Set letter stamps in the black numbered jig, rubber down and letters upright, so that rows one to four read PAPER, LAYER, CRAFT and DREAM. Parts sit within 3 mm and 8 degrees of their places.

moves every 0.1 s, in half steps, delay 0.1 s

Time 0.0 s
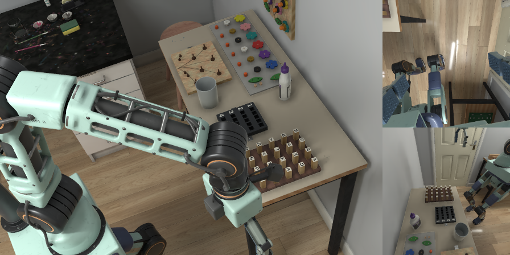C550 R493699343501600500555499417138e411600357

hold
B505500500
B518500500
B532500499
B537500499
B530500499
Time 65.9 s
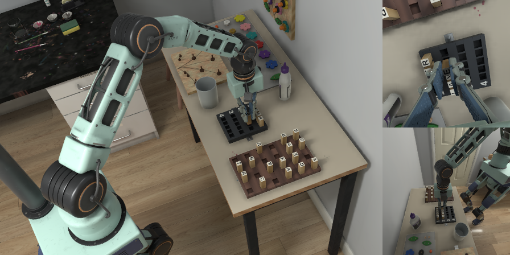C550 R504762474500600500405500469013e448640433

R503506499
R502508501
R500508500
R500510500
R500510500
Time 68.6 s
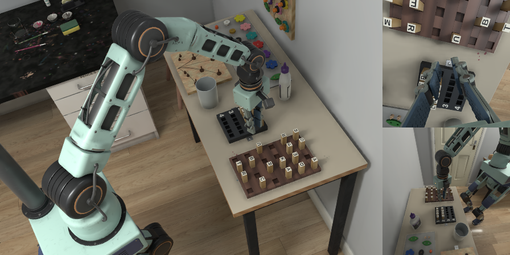C550 R508758459500600500432500427022e452631421

R527500390499390502500
R523500404501402503500
R519500420501420503500
R513504446500446500500
R509510470500468500500
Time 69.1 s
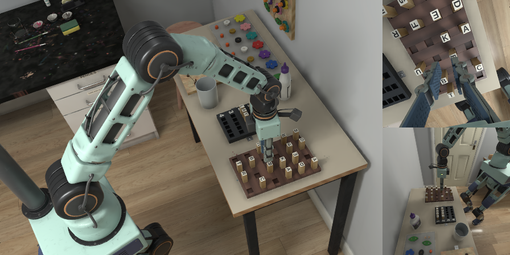C550 R515758430500600500522500402022e462625400

R502520487
R501528496
R500532500498500499500
R500532500
R500526500
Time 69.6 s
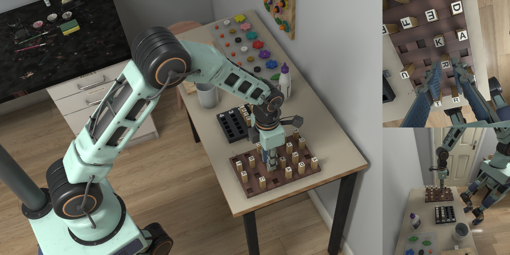C550 R515764428500600500531500405022e466628398

R500518500
R500510500
hold
hold
hold
R499500502500500500485
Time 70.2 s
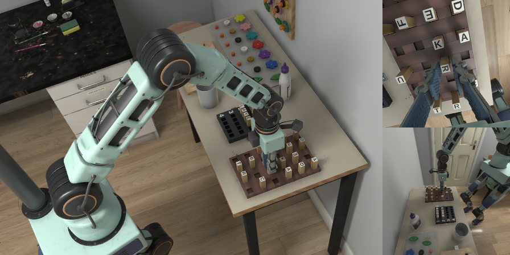C550 R515768428500600500531500405022e467630399

hold
R500500500
hold
hold
hold
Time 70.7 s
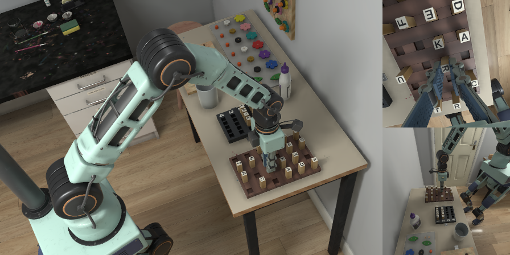C550 R515768428500600500531500405013e467630400

hold
hold
R500490500
R500476500
R499458509500492500500
R496442524500476500500
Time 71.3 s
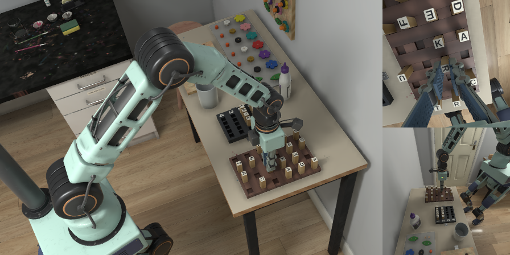C550 R515765428500600500531500405013e466629399

R490440546499452502500
R484452572501422503500
R480472593501402503500
R477490601502394501500
R474506604502390501500
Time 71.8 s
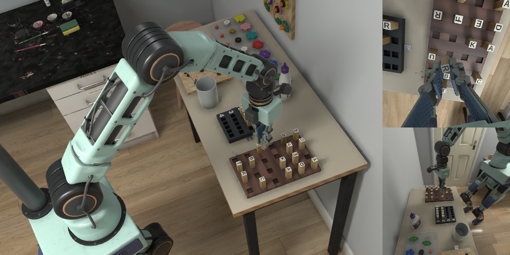C550 R512752442500600500576500435013e463626399

R476522602502390501500
R479534590503402499500e528552529
R483540571503422499500
R491536545503450499500
R496530519503478499500
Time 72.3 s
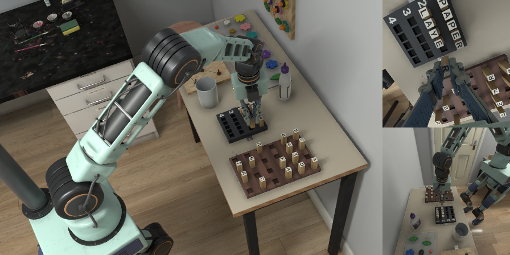C550 R507757466500600499599500516013e469638408

R498520506
R500508500500500500500
hold
hold
R500500500
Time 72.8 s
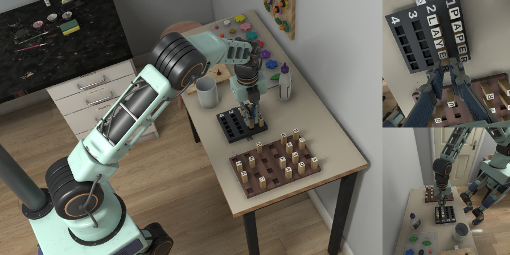C550 R506763470500600500595500531013e470641409

R500504500
R498508499
R500512500
R500512500
R500512500
R500512500
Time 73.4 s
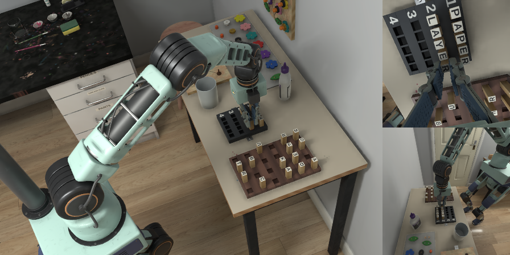C550 R506765470500600500595500531013e471642410

R500512500
R500510500
R500506500
hold
hold
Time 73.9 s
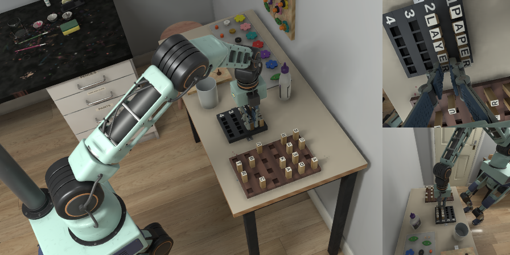C550 R506767470500600500595500531013e471644411

R500500500500500500510
R500500500500500500509
hold
hold
hold
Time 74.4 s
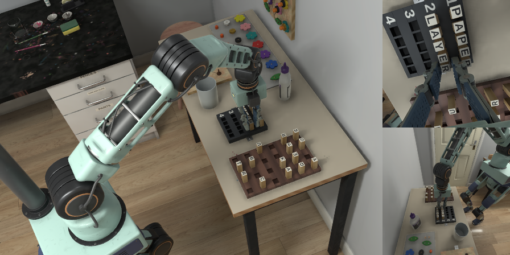C550 R506767470500600500595500531022e471644411

hold
R500488500
R501476498
R502464494
R501458484
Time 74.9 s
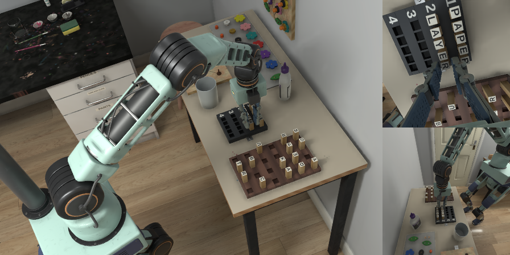C550 R506764470500600500595500531022e471642410

R501464460
R502478433
R507490402
R510496380
R509498368
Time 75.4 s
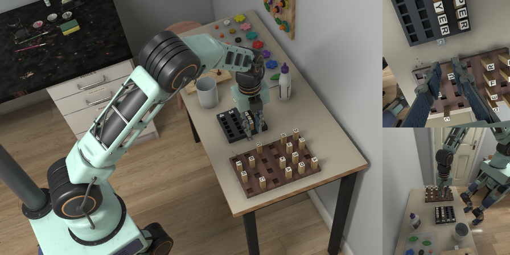C550 R507757452500600500595500531022e469632400

R507500366
R507504374
R509510389
R506520421500500500500
R504528449
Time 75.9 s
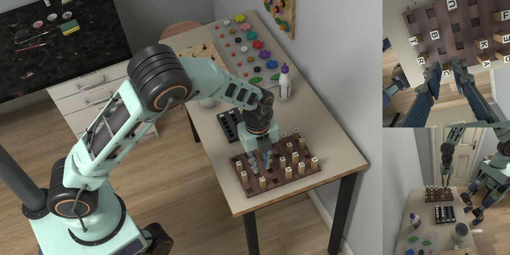C550 R509758421500600500595500531022e467624380

R501534474
R501532491
R500526500
R502518501
R500510500
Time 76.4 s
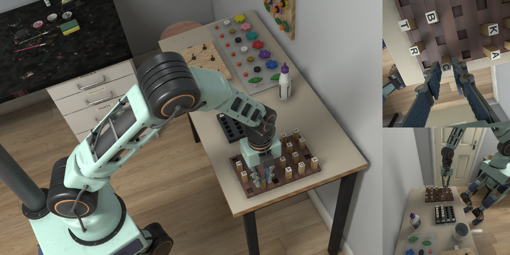C550 R510767414500600500595500531022e470627378

hold
hold
R500500500500500500485
hold
hold
hold
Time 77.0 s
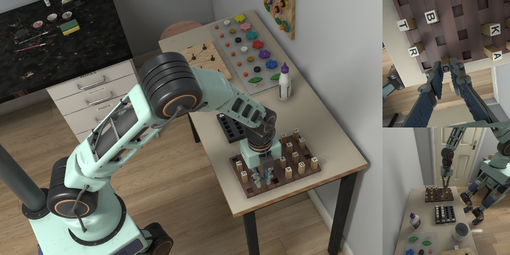C550 R510767414500600500595500531014e471628379

hold
hold
R500498500
R500484500
R499466502
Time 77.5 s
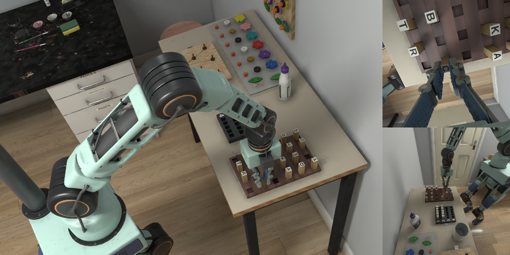C550 R510767414500600500595500531013e471628379

R498448511
R495440525
R486446551
R480460578
R475478607
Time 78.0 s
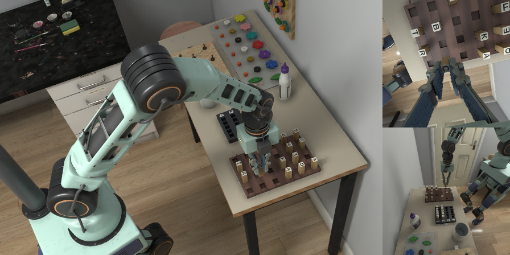C550 R508754420501600500595499531013e464621379

R469494622e506518562
R465502631
R465502631
R464502636
R468504631
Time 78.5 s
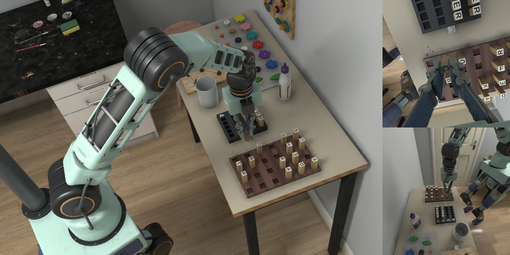C550 R500752453500600500595500531013e464626396

R469514622
R473526603
R481538577
R490542546501500498500
R495534521
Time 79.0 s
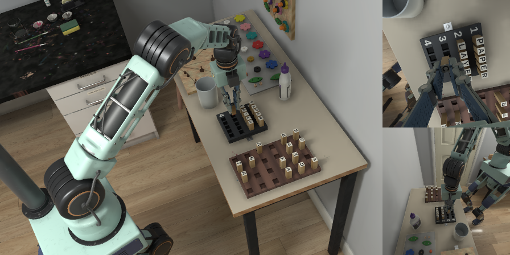C550 R492757483500600500595500531013e463638416

R497524508
R501512503
hold
R501500498
hold
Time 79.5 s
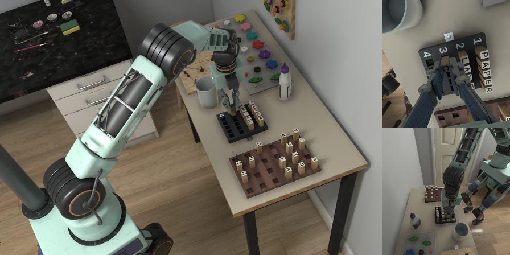C550 R491762486500600500595500531013e464642420

hold
R500504500
R499508502500502500500
R499510502
R500510500
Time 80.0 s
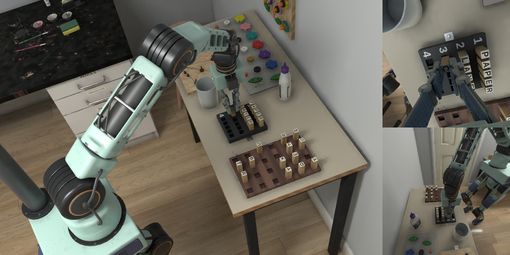C550 R491763486500600500595500531013e464643420

R501510498
R500508500
R500508500
R500510500
R500510500
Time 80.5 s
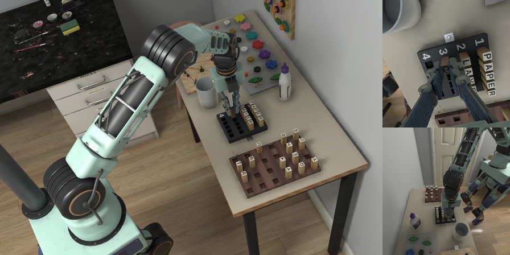C550 R491766486500600500595500530013e464644421

R500508500
hold
hold
R500504500500500500510
R500504500500500500509
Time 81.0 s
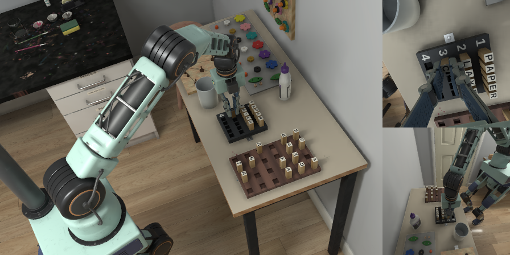C550 R491767486500600500595500530013e465645421

hold
hold
R500498500
hold
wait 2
R500488500
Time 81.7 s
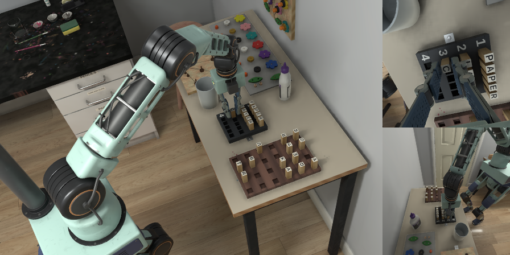C550 R491767486500600500595500530022e465645421

R498476499
R499462494
R503458485
R505466462
R506478436
